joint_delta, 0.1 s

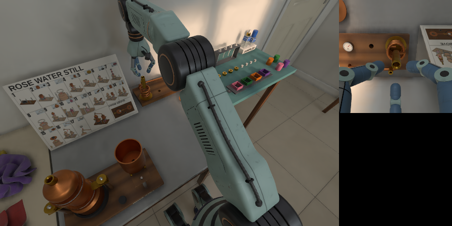R joints 3 41 42 1 87 -63, 624 -34 198, 0 0 -100, 50 87 0, 39, tips 0 -28 146, 24 14 146, -24 14 146. Torso joints 184. Base. Camera 44 170 627, 53 -33 -78, -52 -85 0

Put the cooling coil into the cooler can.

R500505501499491500501t500500500i500500500m500500500 B500500500
